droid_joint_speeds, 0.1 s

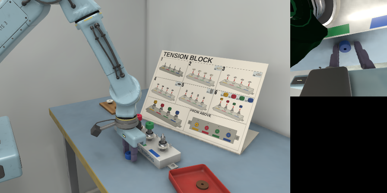R joints 31 42 1 113 -9 29 -36, 466 -235 15, 0 0 -100, 0 -100 0, 36. Torso joints 518. Camera 161 -805 427, 51 79 -34, 84 -54 0

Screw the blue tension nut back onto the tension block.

[0.00, 0.00, 0.00, 0.00, 0.00, 0.00, 0.00, 0.99, 0.000]
